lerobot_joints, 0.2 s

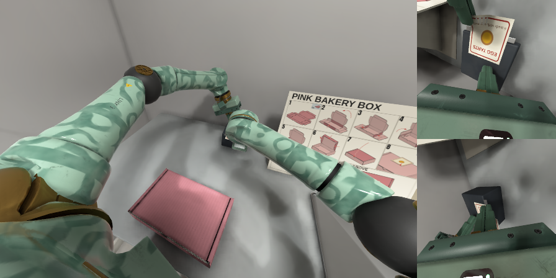R joints 93 -19 -87 60 63 -85 3, 607 205 94, 67 20 -71, -68 -21 -70, 0. L joints -66 143 60 53 159 -78 43, 674 286 90, 14 -43 -89, -26 86 -45, 0. Torso joints 230. Base. Head 38 40. Camera 180 52 453, 60 47 -64, 61 -79 0
{"right_j1.pos": 93.5, "right_j2.pos": -19.0, "right_j3.pos": -86.8, "right_j4.pos": 59.8, "right_j5.pos": 62.9, "right_j6.pos": -84.9, "right_j7.pos": 2.8, "right_grip.pos": 0, "left_j1.pos": -65.6, "left_j2.pos": 143.4, "left_j3.pos": 60.2, "left_j4.pos": 53.4, "left_j5.pos": 158.5, "left_j6.pos": -77.7, "left_j7.pos": 42.9, "left_grip.pos": 0, "t1.pos": 230.2, "forward.pos": 0.0, "left.pos": 0.0, "turn_left.pos": 0.0, "pan.pos": 37.8, "tilt.pos": 40.2}

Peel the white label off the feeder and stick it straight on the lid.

{"right_j1.pos": 94.3, "right_j2.pos": -19.2, "right_j3.pos": -86.1, "right_j4.pos": 59.4, "right_j5.pos": 62.8, "right_j6.pos": -84.8, "right_j7.pos": 2.6, "right_grip.pos": 0, "left_j1.pos": -66.3, "left_j2.pos": 143.7, "left_j3.pos": 60.1, "left_j4.pos": 53.3, "left_j5.pos": 158.0, "left_j6.pos": -77.0, "left_j7.pos": 42.4, "left_grip.pos": 0, "t1.pos": 230.2, "forward.pos": 0.0, "left.pos": 0.0, "turn_left.pos": 0.0, "pan.pos": 37.7, "tilt.pos": 40.2}
